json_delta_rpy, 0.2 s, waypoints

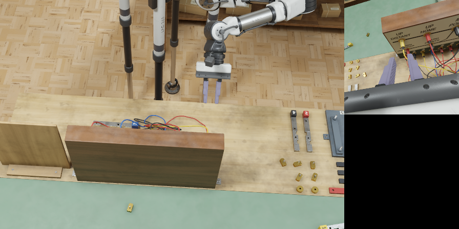R 617 -321 327, 53 -46 -71, -66 -75 0, 26. Base. Camera 1234 -1007 1596, -42 36 -83, 61 79 3

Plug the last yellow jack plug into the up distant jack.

{"arm": {"position": {"x": -27.9, "y": 24.0, "z": 35.2}, "rotation": {"roll": 1.4, "pitch": 1.8, "yaw": 0.5}, "grip": 0.60}, "base": {"forward": 0.1, "left": -0.1, "turn_left": 0.0}}
